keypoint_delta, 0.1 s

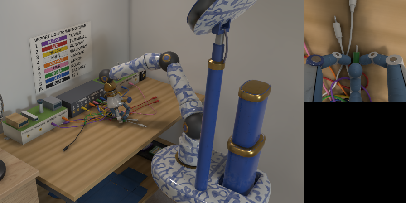R -124 959 1605, 31 95 -9, -80 20 -57, 22, tips 0 -18 133, 15 9 133, 18 -10 95. Base. Camera 960, 2 46 89, 100 -4 0

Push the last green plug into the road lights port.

R488500507499501501499501501t500500500i500500500m499499500 B500500500
